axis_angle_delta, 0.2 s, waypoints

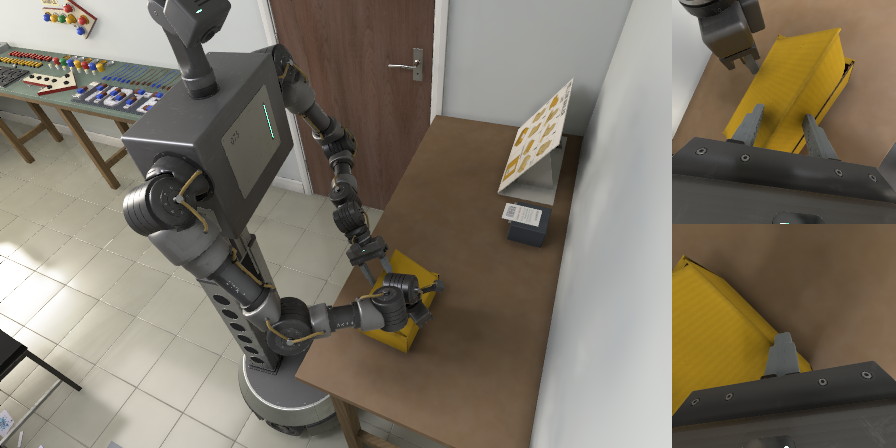R 533 -55 864, 23 22 -95, 71 -71 1, 0. L 403 17 911, 53 -40 -74, -84 -16 -51, 55. Base. Camera 623 -676 1944, -30 62 -73, 94 30 -13

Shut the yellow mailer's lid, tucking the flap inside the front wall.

right position: -0.3 0.1 -0.2; rotation: 0.19 0.94 0.28 0.4
left position: -0.5 0.1 -0.8; rotation: -0.65 -0.12 -0.75 0.2; gripper: 5.4
base: 0.0 0.0 0.0
